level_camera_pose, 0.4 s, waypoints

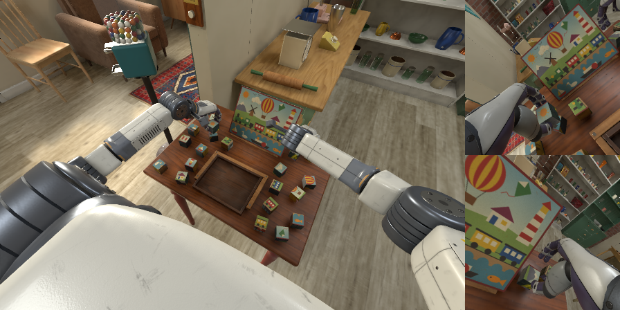R 263 607 491, 11 98 13, 63 -18 76, 48, tips 15 15 125, 24 78 125, 6 78 125, -10 40 66, -21 39 60. L -83 575 574, 10 99 13, -62 16 -76, 34, tips 15 -22 124, 24 -70 125, 6 -71 125, -10 -41 57, -22 -42 52. Camera 680, 0 81 59, 100 0 0
R566652373511598513563482576048t500500500i500500500m500500500r500500500l500500500 L479644394510599513438516424034t500500500i500500500m500500500r500500500l500500500

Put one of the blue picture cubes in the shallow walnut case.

R566652373512598513563482576047t500499500 L484647366508599512446514417019t501486497i499507498m500506498r500499499l500500499
